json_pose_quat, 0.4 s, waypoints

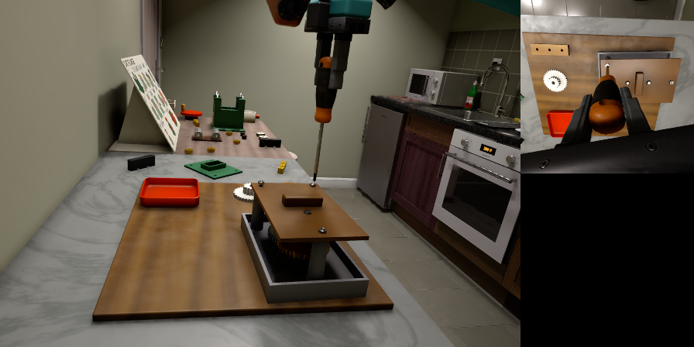R 680 -119 297, -2 -1 -100, -45 89 0, 33. Camera 775 509 334, 0 -95 -32, -100 -4 9
{"arm": {"position": [0.680, -0.119, 0.297], "rotation": [0.012, 0.231, -0.973, 0.001], "gripper": 0.033}}

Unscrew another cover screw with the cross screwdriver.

{"arm": {"rotation": [0.013, -0.261, -0.965, 0.001], "gripper": 0.024}}
